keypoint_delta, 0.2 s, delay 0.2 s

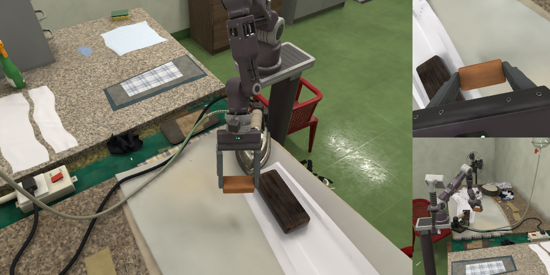R 72 708 500, 0 83 -56, -100 -1 -2, 84. Camera 819, -2 73 69, 100 2 0

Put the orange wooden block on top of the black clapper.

R577513498525499534553500480
